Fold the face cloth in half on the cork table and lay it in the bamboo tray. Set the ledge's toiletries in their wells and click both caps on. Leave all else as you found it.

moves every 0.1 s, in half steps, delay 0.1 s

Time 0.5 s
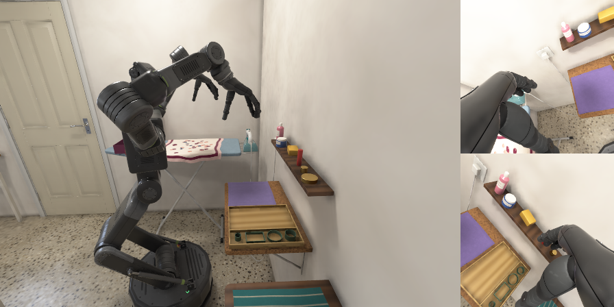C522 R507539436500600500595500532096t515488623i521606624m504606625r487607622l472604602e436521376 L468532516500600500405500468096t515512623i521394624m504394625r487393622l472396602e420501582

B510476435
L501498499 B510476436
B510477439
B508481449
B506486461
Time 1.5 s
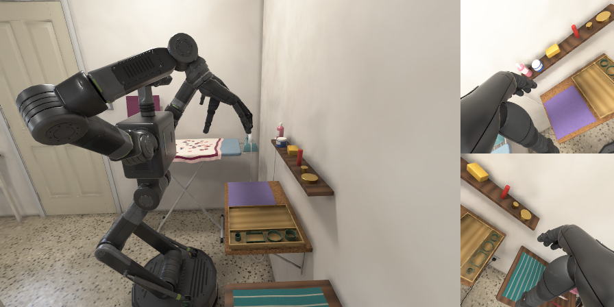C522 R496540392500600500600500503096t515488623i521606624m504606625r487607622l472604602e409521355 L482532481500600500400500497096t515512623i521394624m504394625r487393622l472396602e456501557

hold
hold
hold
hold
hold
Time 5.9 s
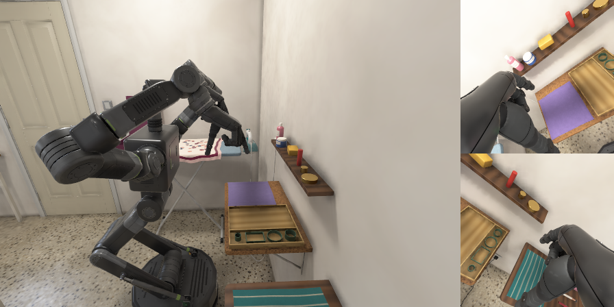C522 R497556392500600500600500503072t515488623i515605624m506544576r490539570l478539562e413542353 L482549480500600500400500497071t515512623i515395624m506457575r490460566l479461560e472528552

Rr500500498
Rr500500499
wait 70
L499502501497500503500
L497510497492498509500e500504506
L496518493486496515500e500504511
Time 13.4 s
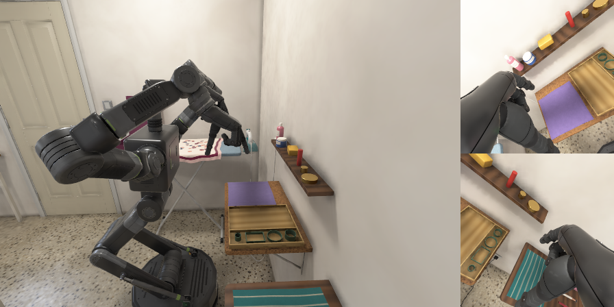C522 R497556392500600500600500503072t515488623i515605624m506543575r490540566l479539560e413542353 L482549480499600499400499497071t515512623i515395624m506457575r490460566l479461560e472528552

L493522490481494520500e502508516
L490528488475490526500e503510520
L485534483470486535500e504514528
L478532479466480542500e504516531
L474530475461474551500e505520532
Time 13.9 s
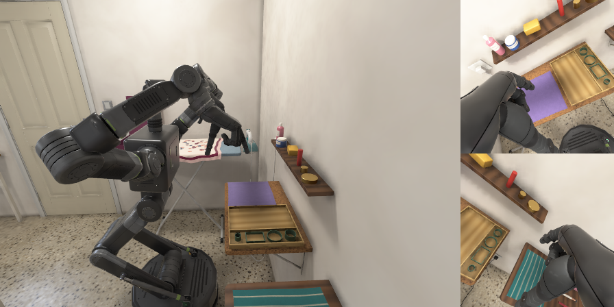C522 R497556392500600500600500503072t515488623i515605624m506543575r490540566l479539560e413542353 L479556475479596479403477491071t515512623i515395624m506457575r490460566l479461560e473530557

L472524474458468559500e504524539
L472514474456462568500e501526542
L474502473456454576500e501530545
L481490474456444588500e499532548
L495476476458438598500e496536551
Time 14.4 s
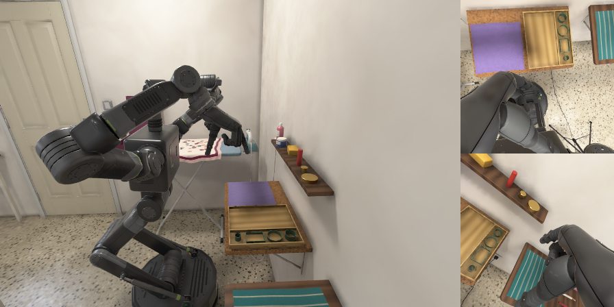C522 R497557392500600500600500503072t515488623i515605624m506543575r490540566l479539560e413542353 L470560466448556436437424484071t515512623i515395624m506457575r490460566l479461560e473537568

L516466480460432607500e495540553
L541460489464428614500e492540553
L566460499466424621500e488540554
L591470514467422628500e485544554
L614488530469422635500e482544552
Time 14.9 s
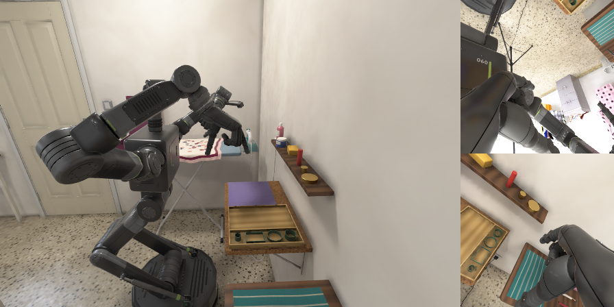C522 R497556392500600500600500503072t515488623i515605624m506543575r490540566l479539560e413542353 L478548459487486402537407508071t515512623i515395624m506457575r490460566l479461560e471546581

L632510549469424638500e479544549
L638536566469426638500e475544550
L637564582468426640500e475544545
L625590595468426637500
L604614603467428631500
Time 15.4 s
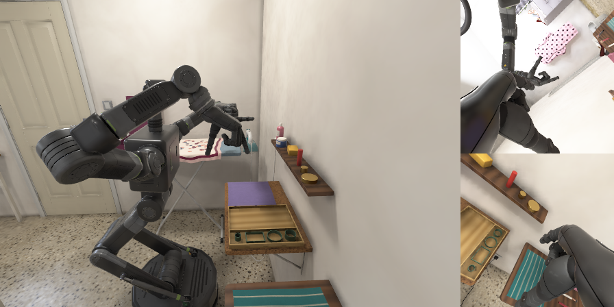C522 R497557392500600500600500503072t515488623i515605624m506543575r490540566l479539560e413543353 L516555474571502429571506570071t515512623i515395624m506457575r490460566l479461560e465557594

L581632609469430627500
L553640607471434616500
L529640604472434608500
L503638596475436600500
L484628587479442590500e471524519
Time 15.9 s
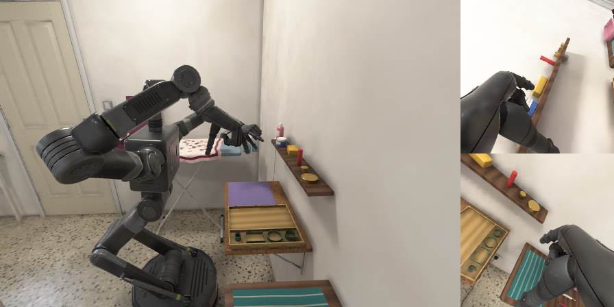C522 R497556392500600500600500503072t515488623i515605624m506543575r490540566l479539560e413543353 L534593504561571465471561574071t515512623i515395624m506457575r490460566l479461560e457567604

L473616576484448578500e474516519
L467598562487454567500e481514515
L462580549489460558500e483510512
L463566539493468548500e486508509
L470546529495476534500
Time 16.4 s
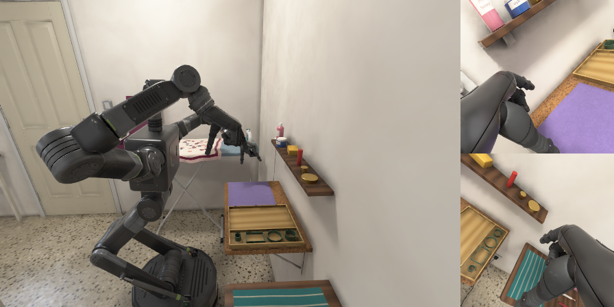C522 R497556392500600500600500503072t515488623i515605624m506543575r490540566l479539560e413543353 L525624523515594469411526537071t515512623i515395624m506457575r490460566l479461560e450572609

L479530519498484523500
L489514509500492511500
L497504503
hold
hold
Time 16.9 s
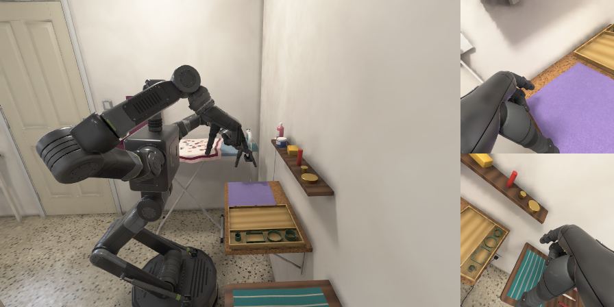C522 R497556392500600500600500503072t515488623i515605624m506543575r490540566l479539560e413543353 L520631527501595468403510524071t515512623i515395624m506457575r490460566l479461560e448574610

hold
hold
hold
L501496501
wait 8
R503506497503502500500
R505524491506504500500
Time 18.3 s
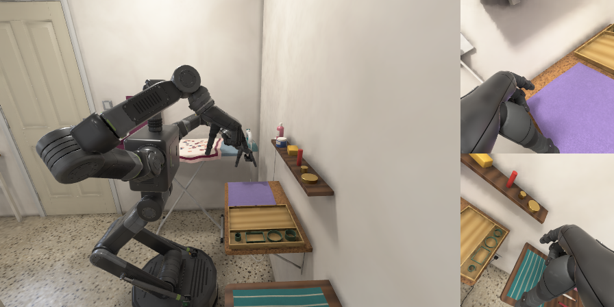C522 R497557392500600500600500503072t515488623i515605624m506543575r490540566l479539560e413543353 L520631527502595468403510524071t515512623i515395624m506457575r490460566l479461560e448573610

R511546485510508501500
R517568485514512500500
R522586494520512499500e509572470
R526600508523510499500
R525606529524506501500
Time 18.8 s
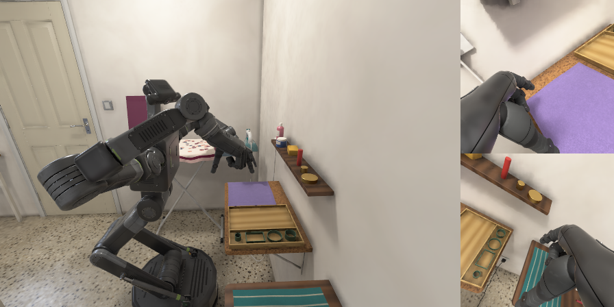C522 R501574390500599514600500494072t515488623i515605624m506543574r490540566l479539560e415555347 L520631527502595468403510524071t515512623i515395624m506457575r490460566l479461560e448573610

R523608554525502499500e536606479
R520602579527498498500e543600489
R514586596527494498500e551592498
R505570606524490498500e555588505
R498552608523488496500e553578511
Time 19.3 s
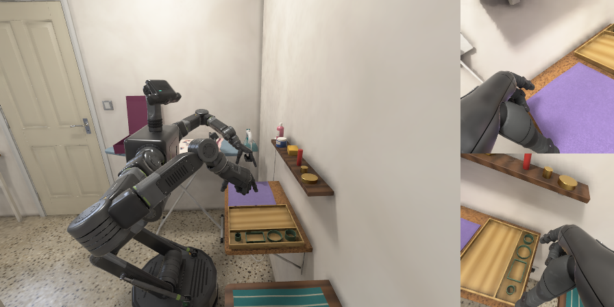C522 R506600409501593537600501496072t515488623i515605624m506543574r490540566l479539560e425582343 L520631527502595468403510524071t515512623i515395624m506457575r490460566l479461560e448574610

R492534596520488497500e547560514
R490522578517488497500e534544513
R490514554511492497500e523530511
R494504527507496498500e510512507
Re501502501
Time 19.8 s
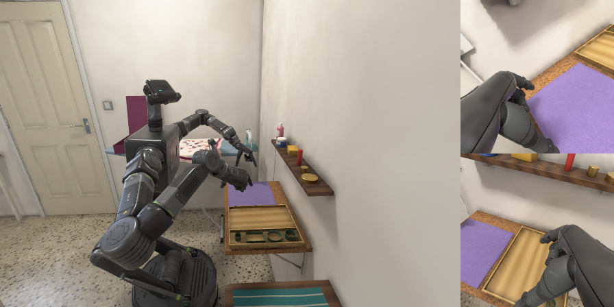C522 R504608431499586550600498505072t515488623i515605624m506543574r490540566l479539560e436598346 L520631527502595468403510524071t515512623i515395624m506457575r490460566l479461560e448573610

hold
R500498500
hold
hold
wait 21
R498512528t500504501i500491502 L504504501501496501500t500496501i500509502
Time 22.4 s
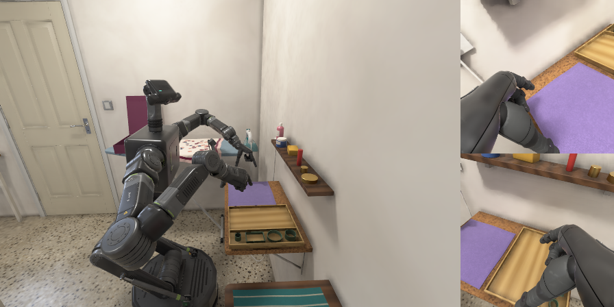C522 R504608431499586551600498506072t515488623i515605624m506543574r490540566l479539560e436598346 L520631527502595468403510524071t515512623i515395624m506457575r490460566l479461560e448574610

R499526559497500500500t500509502i500485502 L513510501503494503500t500491502i500515502
R500536582497502500500t500511501i500484501 L519514504503492503500t500489501i500516501
R500540593497502500500t500513500i500488500 L519514504504492501500t500487500i500512500
R498544599497502500500t500511500i500489500 L519514504506490503500t500489500i500511500
R496544601t500511500i500495500 L520514502506490503500t500489500i500505500
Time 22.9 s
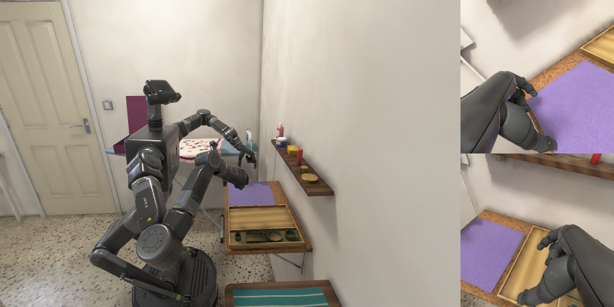C522 R504615447499587550600499505051t515499625i515588625m506543574r490540566l479539560e453612357 L523634528501596470402507519051t515501625i515412625m506457575r490460566l479461560e451574608

R496544601497502500500t500505500i500495500 L523516502506490503500t500495500i500505500
R497542596496502499500t500504500 L526518502506488503500t500496500
R497542596t500503500 L526520502507488501500t500497500e529496481
R496544598497502500500t500503500 L526520502507488501500t500497500
R495544596497502500500t500504500e533540599 L527520503506490503500t500496500
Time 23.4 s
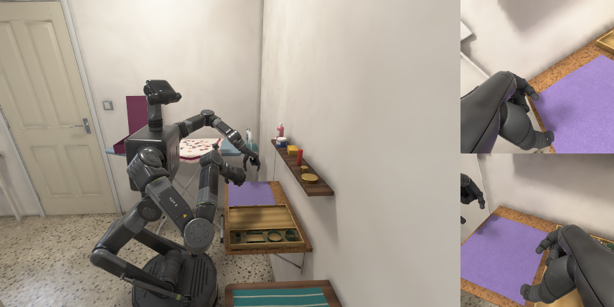C522 R503628474499588547600499504038t515510625i515581625m506543574r490540566l479539560e472625381 L530639529501597476400504509037t515490625i515419625m506457575r490460566l479461560e458574604

R495544596499502499500t500505500i500493500m500500499r500500499l500501499e523536598 L528524505504492501500t500495500i500507500m500500499r500500499l500500499
R496542598499502499500t500501500i500499500m500501500r499500500e527516588 L528524505504494501500t500499500i500501500r499500500l501500500
R495540596497502500500i500501500r500500501e532492580 L528522502504494501500i500499500
R496538598t500499500r500500501l500500501e538474577 L528520502503494500500t500501500
R496536598e542460575 L524518501503496500500
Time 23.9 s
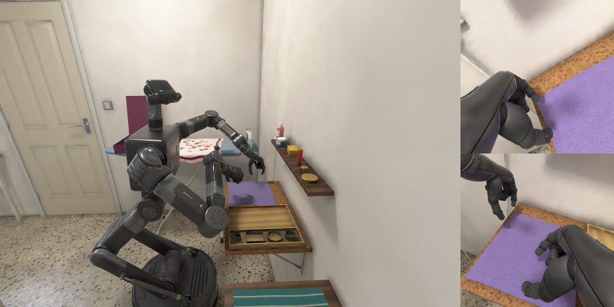C522 R502640500500589545600499502033t515513625i515579626m506544574r490540566l478539559e481631406 L538646530501598480400501502032t515487625i515422626m506457574r490460566l479461560e465575599

R495536596499502499500m500499500e542450578 L518514501501496501500
R495532594e538446582 L516510501
R497526579e529448571 L517510502501498499500m500500501
R496520560e520454557 L516512501503498500500
R498508531e511470532
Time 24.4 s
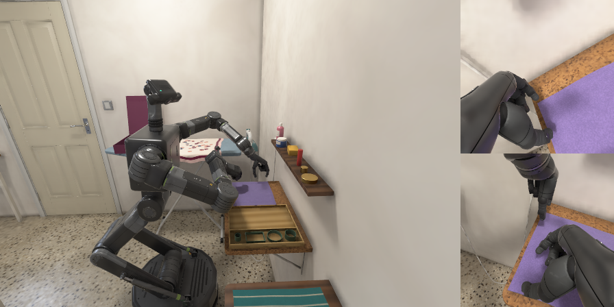C522 R502650526501590543600498501034t515513625i515580626m506543574r490540567l478539560e491619428 L544651531501598481400501499033t515487625i515420626m506457574r490460566l479461560e469577596

L500500497
hold
R498498496500500500500
R499498499
hold
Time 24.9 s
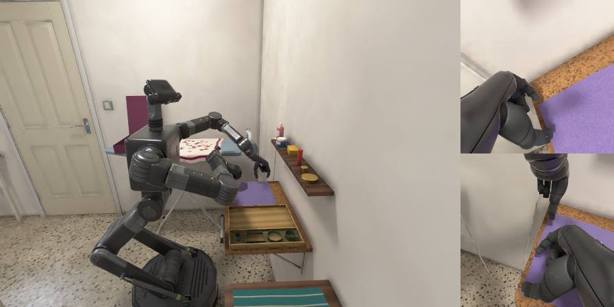C522 R501651530501590544600499501034t515513625i515580626m506543574r490540567l478539560e492615432 L545651531501598482400501498033t515487625i515420626m506457575r490460566l479461560e470577595

hold
L497496497
hold
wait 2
R496520499 L499520499
R493540499 L499540499
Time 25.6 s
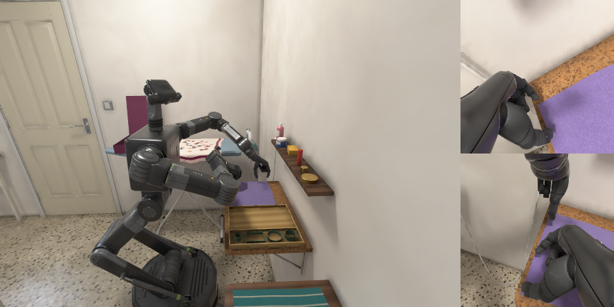C522 R501651531501590544600499501034t515513625i515580626m506543574r490540567l478539560e492615432 L545651531501598482400501498033t515487625i515420626m506457575r490460566l479461560e470577595

R494542497 L499542499
R497528497 L500526497
R499514499 L499514499
hold
hold
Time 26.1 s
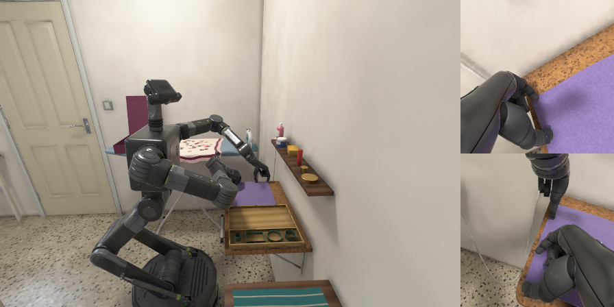C522 R501660531501590544600499501034t515513625i515580626m506543574r490540567l478539560e491619431 L545660531501598482400501498034t515487625i515420625m506457575r490460566l479461560e471582594

R499500499
Rt500503500i500497500 Lt500497500i500503500
R500504500t500505500i500495500r500500499l501500499 L496504499t500495500i500505500m500500499
R501506499t501513499i501487499m500500497r500500497l501500498 L496508499t501487499i501513499m500500497r500500497l500500498
R501506499t501521497i502480497l501500497 L494508500t502479497i502520497l500500497
R504506498t501522496i502479496m500500497r500500497 L494508500t502477496i502520496m500500497
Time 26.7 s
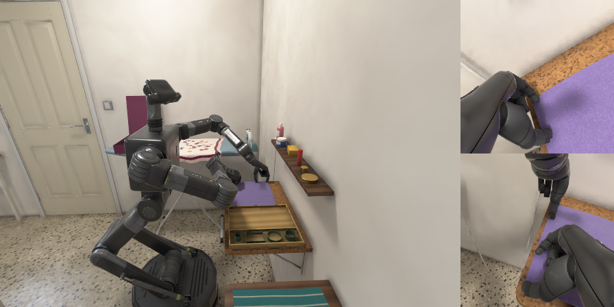C522 R501660531501590544600498501028t516517625i516577626m506543573r490540565l479539559e490619431 L545660531501598482400501498028t515485624i516427625m506457573r490460565l479461559e471582594

Rt500519495i501481495m500500497r500500497l501500497 L496506499t502477496i502516496m500500497r500500497l501500497
R500504500t500512497i501483496m500500497r500500497 L497506500t502478495i501510497m500500497r500500497
R501502499t500509498i501487497m500500497r500500497l500500498 Lt501481495i500507498m500500497l501499498
Rt500506499i501490498m500500497r500500497l500500498 L500504500t501481495m500500497r500499497l500500498
R501500499t500507498i501490497m500500497l500500498 L500504500i500504499m500500497l500500498
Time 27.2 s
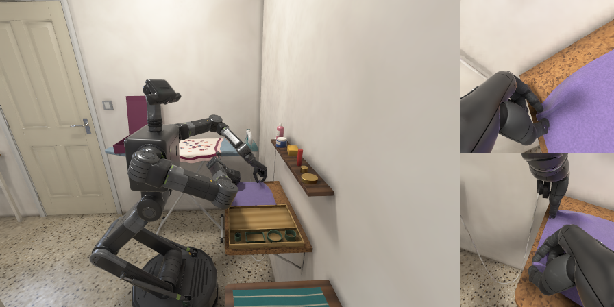C522 R502660531501590544600498501000t516539621i517558623m506543568r490540561l479539555e491619431 L543660531500598482400500498001t516468622i517447621m506457568r490460561l479460555e471582594

R501502499t500508498i501489497m500500497r500501497l500501498 L497502500t501486496i501504499m500500497r500499497l500500498
R503502497t501509497i502488496m500500497l500501498 Lt501485496i501506498m500500497r500499497l500499498
R503502497t501510497m500501498 L497502500t501485496i501507498
R504502498t501511497i502488496r500501498l500501499 Lm500499498r500499498l500499498
R504502498m500501499l500501499 L497504500t501485496i501508498r500499499l500499499
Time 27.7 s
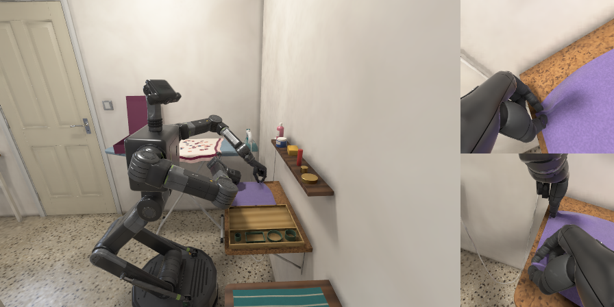C522 R503660531501590544600498501000t517539621i517556623m506544564r490541558l479541552e491618431 L543660531501598482400500498000t516465622i517447622m506456564r490459557l478459552e470582595

R504502498m500501499 Lt501485495i502509497m500499499
Rt500513496i502487495r499502499 Lt501484495i502510496r500498499
Li502511496
hold
Ri502486494 L499504499t501484495
Rt501513495 Lt501483494i502512495
hold
Li501513495
hold
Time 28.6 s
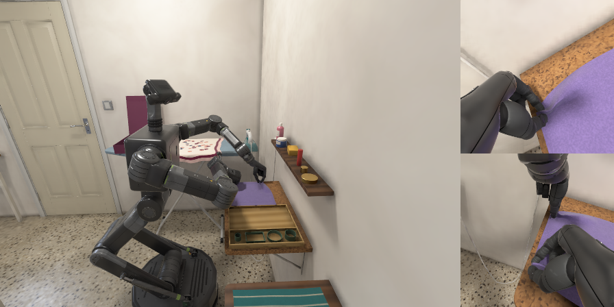C522 R503660531501590544600499501000t516539622i516556624m506545563r490543556l478542551e491618431 L542660531501598482400501498000t517463623i519447623m506455563r490457555l478458551e470582595

hold
R506500497 L499502501t502482494
R504482493 L497484497
R502464489 L498466493i503513494e499478501
R498452490t501510497i502489496 L500452489t502482493i503514494e500472497
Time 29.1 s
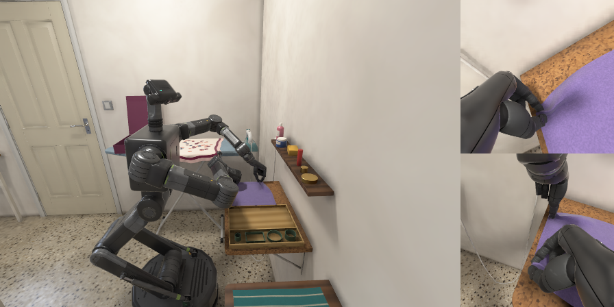C522 R504658530501590544600499501000t516539622i516556624m506545563r490543556l478542551e491618431 L542658531501598482400500498000t515463624i517447624m507455563r490457556l478458551e470582595

R497454489t500504499i501494498e506482497 L498454487e499476499
R496470493t500502500i501496499 L498470493e500486500
Rt500503500i501495499 Lt500482493e501494499
R500496500 L500496500
Rt500504499
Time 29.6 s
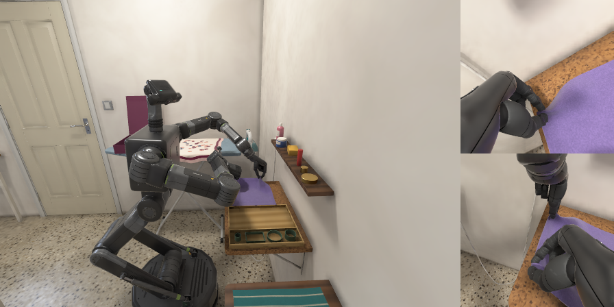C522 R504651529501590544600499501000t516539623i517557624m506545563r490543556l478542551e493614429 L543651530501598482400501498000t517463624i519447624m507455563r490457555l478458551e470577595

Rt500505498i501493498
hold
R497496497
hold
R497496497
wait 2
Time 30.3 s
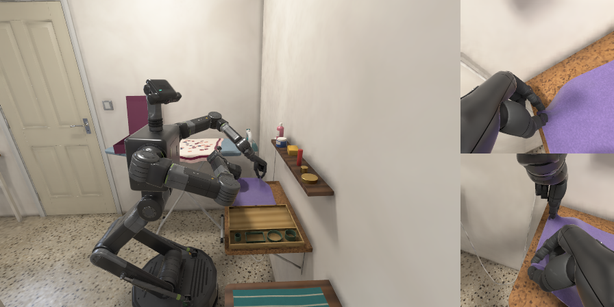C522 R503650528501590544600499501000t516538623i517556625m506545563r490543556l478542551e493614429 L543651530501598482400501498000t517463624i519447624m507455563r490457556l478458551e470577595

hold
R494470489497500500500 L495470490
R490440482 L491440483
R488416478497498500500t500507498i501493497 L487414479
R486406476494498500500t500506499i501494498e521434498 L485404478500498500500
R488398483494498500500t500507498i501493498e523416505 L488396483
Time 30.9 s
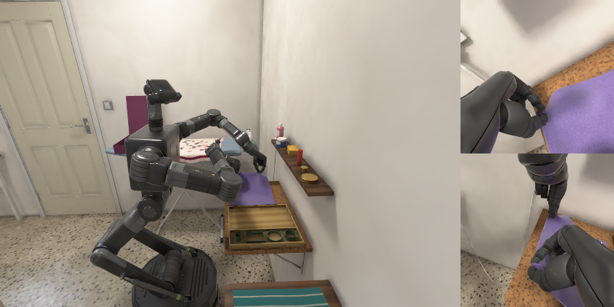C522 R502637525500591542600499502000t516539623i517556624m506545563r490543556l478542551e495608428 L541638526501598482400501498000t517463624i519447624m507455563r490457556l478458551e469572595

R491398492t500508497i501491497e516416509 L491398492
R494394500497500500500t500507498i501492498e512404511 L494396500
R494394503497500500500t500506498i501493498e505406518 L494394503
R495394506497498500500e499406516 L493396504
R496398504497498500500t500507498e493408513 L494398503
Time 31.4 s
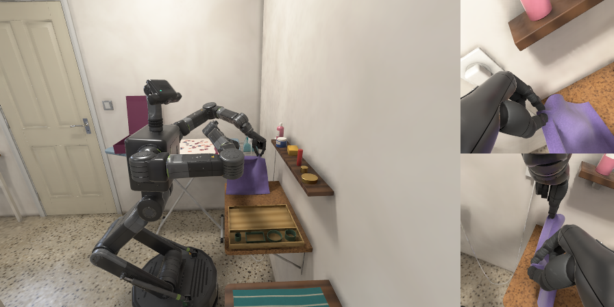C522 R500610524500592539600499502000t516538624i517556625m506545563r490543556l478542551e499584431 L539610526501598482400501497000t517463624i519447624m507455563r490457556l478458551e465561596

R494414503497500500500e490420510 L496416502
R496438502e489432503 L497436500
R499464501e491454497 L500464500500498500500
R500490494i501492498 L498490496
R499520475 L499520477
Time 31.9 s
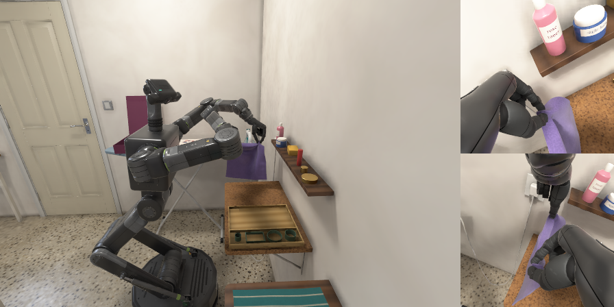C522 R499593525500593537600499502000t516539624i517556625m506545563r490543556l478542551e496564432 L539594527501598482400501496000t517463624i519447624m507455563r490457556l478458551e462553595

R500542456i501492497 L500542456
R501554441t500508498i501492497 L501556438
R501560432 L501560432
R498562432 L499560434e538508462
R498564435 L496562434e540510458
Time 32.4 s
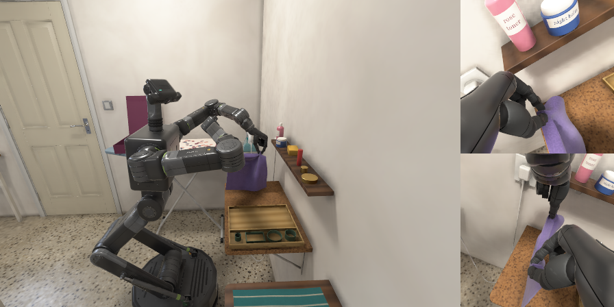C522 R500606512500593537600499502000t516539624i517555625m506545563r490543556l478542551e498571420 L540607513501598482400500496000t517463624i519447624m507455563r490457556l478458551e470555589

R499564434t500508497 L498562435e541516456
R499562434 L499562434e544520450
R499562434 L501564432e545524443
R499560436 L499562434e541528448
R500556442 L498556443
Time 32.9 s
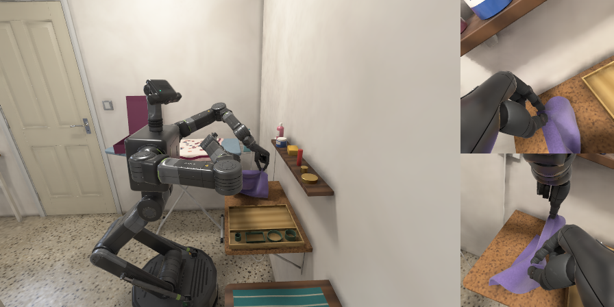C522 R500624494500593537600499503000t516539624i517555625m506545563r490543556l478542551e496583401 L540625496501598482400500496000t517463624i519447624m507455563r490457556l478458551e481559576

R498544452 L500542453
R498526473 L498524473
hold
hold
R499498501
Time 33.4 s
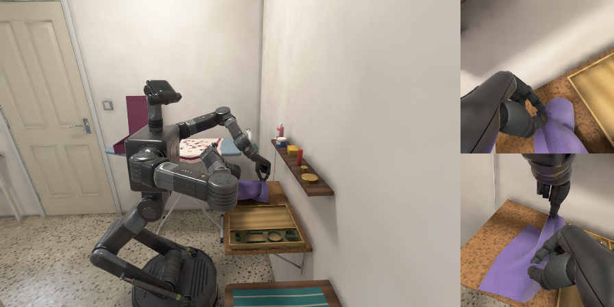C522 R501632486500593537600499503000t516539624i517555625m506545563r490543556l478542551e491590390 L540632487501598482400501496000t517463624i519447624m507455563r490457556l478458551e487565567

hold
hold
hold
R499498501
hold
hold
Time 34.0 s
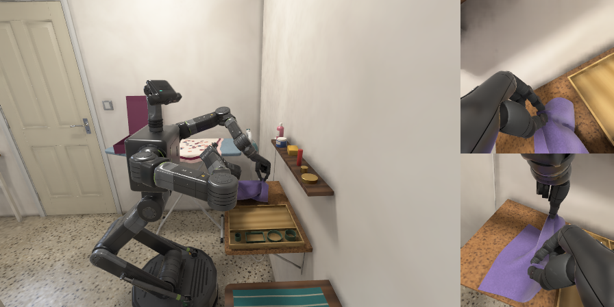C522 R501632486500593537600499502000t516539624i517555625m506545563r490543556l478542551e491590390 L540632488501598482400501496000t517463624i519447624m507455563r490457556l478458551e487565567

hold
R496510519508504500500 L497506509511504500500
R493522537517510499500 L498514517523508499500
R492532550523512499500 L496520521530510498500
R492538558524514498500 L495526526535512497500
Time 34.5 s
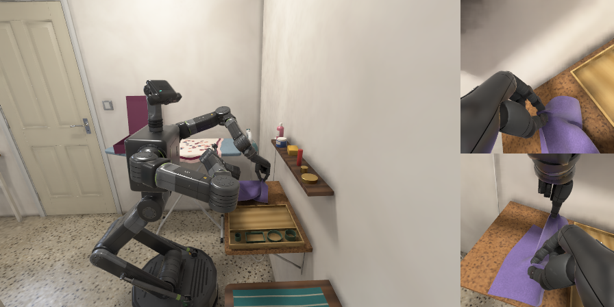C522 R500635491502590544600499498000t515539624i517555625m506545563r490543556l478542551e492594393 L540635490501600493400501500000t517463624i519447624m507455563r490457556l478458551e487564566

R492544558521512498500t500509497i501490496 L494536536537512499500e505490474
R493546554516508498500t501511497i502488496 L497546541532510498500
R494548538511506500500t501513496i502486495 L498554537525508499500
R495546523507504498500t502515495i503485494e492532517 L495556526520506499500
R496538504504502498500t501513495i502486494e503488506 L496546507
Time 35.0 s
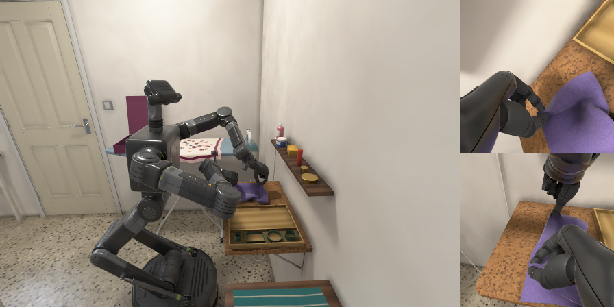C522 R499648505507582557599499489000t515539624i516555626m506545563r490543556l478542551e492609404 L539647501502598521400500510000t517463624i519447624m507455563r490457556l478458551e489564561

R495530490t501510497i502489496e517446505 L495536490i500514494
R497518489t500502498i500497498m500500502r500499502l500500501e516450504 L497520489t499491496i498506497m500500502r500501502l501500501
Rt500488500i499511500m500500504r500499504l501497503e507478501 L498506496t498508500i497489501m500501507r500502506l501502505
R499498499t500478500i498520500m500497508r501497507l501498507 Lt499519501i497477502m500501507r500501506
Rt500477501i498522500m500499509r500498508 L497498500t499522501i498475502r500502508l501502507
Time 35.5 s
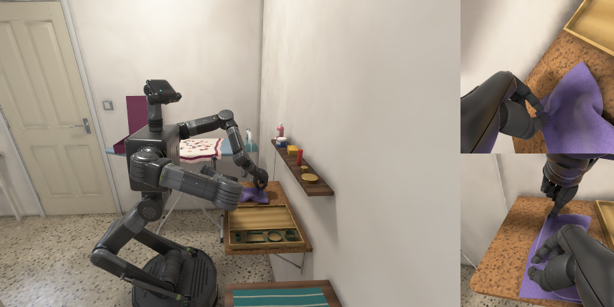C522 R499653504508581558599499489003t515535624i516560625m506545565r490542559l478540553e494602406 L539654500503597523401501510001t515465623i517443624m507456567r490458559l479460554e491568558

Rt500485500i499514500 Lt500516501i499483501m500500502l500501504
Rt500494500i500505500m500501504l500500502 Lt500506500i500494500m500500505
Rt500499500 Ll500500501
Rl500500501 Li500501500
hold
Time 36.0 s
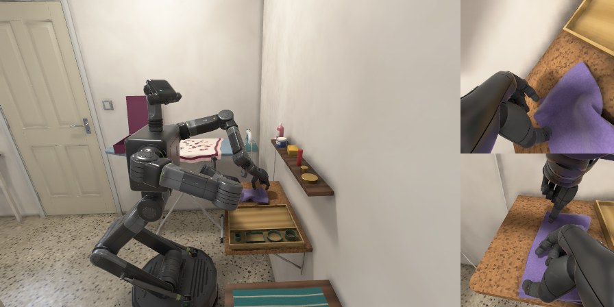C522 R499653504508581558599499489030t515516624i515578625m506544574r490540566l478539559e495602406 L539654500503597523401501511029t515484625i515422626m507456574r490460566l479461559e491568558

R497494500 L499494499
R497468500 L499470499500502500500
R497442497497496500500 L497448497500504500500
R495446490490486496500 L497450492497512500500e489466512
R494466483483476495500 L498466484494522503500e491478513
R495484479479472494500 L499482480493528504500
